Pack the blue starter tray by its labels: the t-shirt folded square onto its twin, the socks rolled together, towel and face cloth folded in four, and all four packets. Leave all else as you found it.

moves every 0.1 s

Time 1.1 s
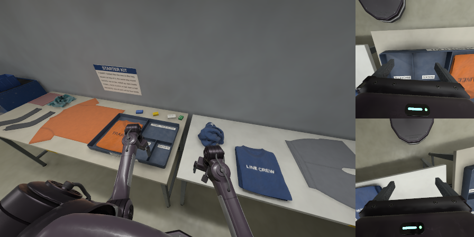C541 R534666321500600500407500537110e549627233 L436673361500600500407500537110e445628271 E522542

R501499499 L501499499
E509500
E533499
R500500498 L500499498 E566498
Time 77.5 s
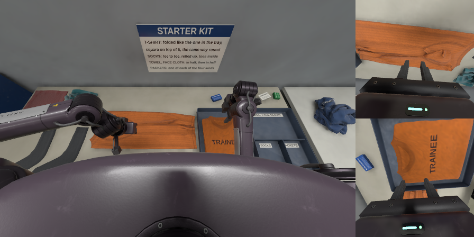C563 R561645328500600500501500400050e558623244 L438642306500596529400500499030e371557264 E500563

hold
hold
R501500495 L508500504500503501500 B500500500
R497499489 L511502509499507502500
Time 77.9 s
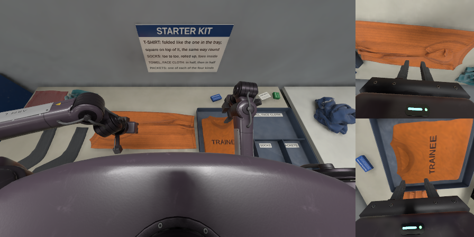C563 R560645326500600500501500400050e556623243 L439642308499596529400499502030e370558266 E500563

R495500485 L517503514498511503500
R494501482500500500496 L522504518497514503504
R494502480 L526505520497515503500
R494503480 L528505519497515503500
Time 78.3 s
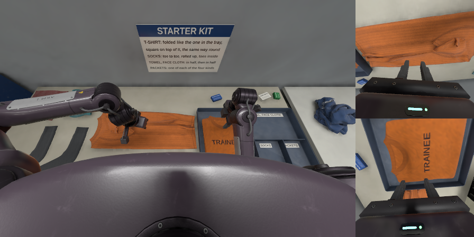C563 R558646320500600500501500400050e557623235 L448644315501597525402496520030e378561280 E500563

R492503481 L528506518498516504500e526499535
R491503482 L527506517498516504500e529492535
R491504484 L527507517497515503500e529490532
R490505485500500500496 L527508516497515503504e530494528
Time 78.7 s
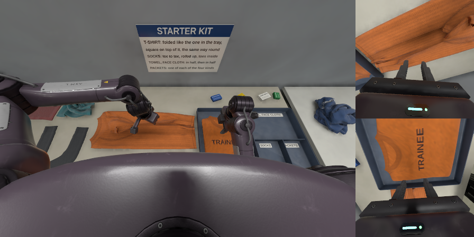C563 R553648312500600500501500400042e557622227 L461648324501598520411492545038e390559294 E500563

R490505486 L527507515498515504500e531499525
R489505488 L528507514498515504500e530502522
R488506490 L528508513497515503500
R488506491500499501500 L528509512497516503500
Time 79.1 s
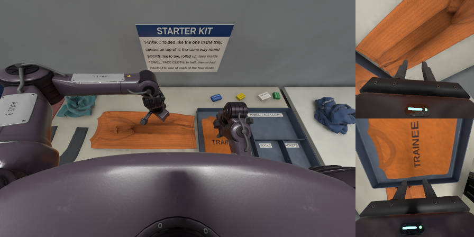C563 R549650307500600500501500400042e558621221 L472651330500599516423489563038e404560304 E500563

R488507492 L528509512498516502500
R486508493500500500497 L529510511498515502500
R485509494500500500497 L529510510497515501500
R485510494500500500497 L530511510497516501500
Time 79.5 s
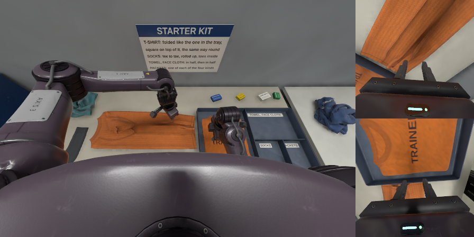C563 R542654304500600500502500400040e559620218 L486657336501599511443491582038e417562310 E500563

R484512494 L530512510498516501500
R483514494 L530512509498515501500e537501507
R481515495 L530513509497515501500
R480516496 L531513508497516501500
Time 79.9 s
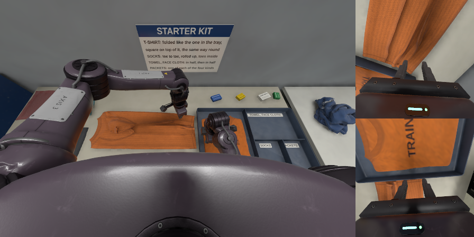C563 R535660302500600500502500400039e562619217 L498662341501600507461493592038e433563313 E500563

R480517497 L531514507497516500500
R480518496 L531514507498515500500
R478519496 L531516506498515501500
R478519497 L531516505498515501500
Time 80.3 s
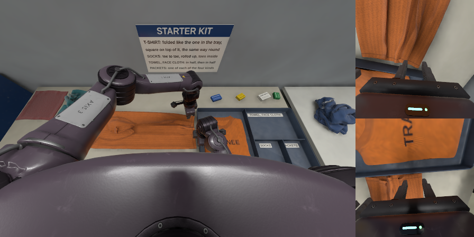C563 R526668301500600500502500400039e564619219 L512669344501600502484498599038e452567311 E500563

R482516499 L525512504498512501500
R487511499 L517508502499509501500
R492505499 L508503501500505500500
hold
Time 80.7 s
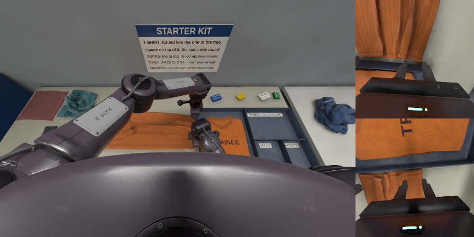C563 R520674301500600500502500400039e564620222 L520673346500600500499500600038e466570306 E500563

hold
hold
hold
hold
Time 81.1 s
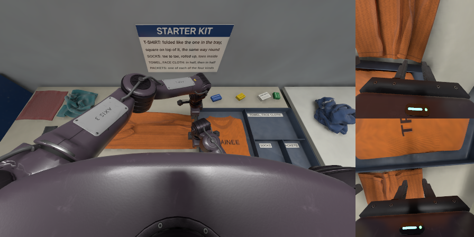C563 R521674301500600500502500400039e564620221 L520673346500600500499500600038e467570306 E500563

hold
R498499498 L498499498
hold
R499499499
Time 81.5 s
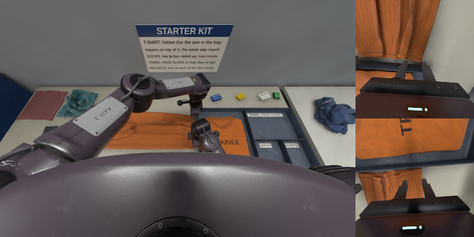C563 R520673301500600500502500400039e564620221 L520673345500600500499500600038e466570307 E500563

hold
hold
R499502499 L498501498
R499508499e499510502 L498507498e501508500
R499516499e499519502 L499516499e502517500
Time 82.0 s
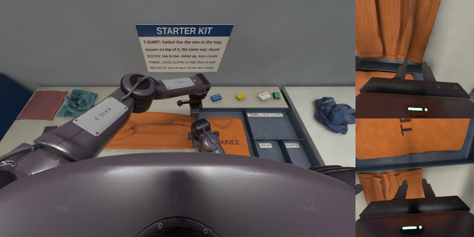C563 R520674301499600500502500400039e564620222 L520674345500600500499500600038e466570307 E500563

R499522499e499523501 L499522499e503522499
R499522500e499521501 L499522499e503523498
R499519499e499520501 L499518499e501521499
R499512499e499517501 L499511499e500514501
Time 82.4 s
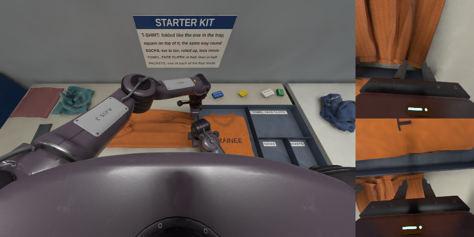C563 R520674301499600500502500400039e564620221 L520674345500600500499500600038e466570306 E500563

hold
hold
L499499498
hold
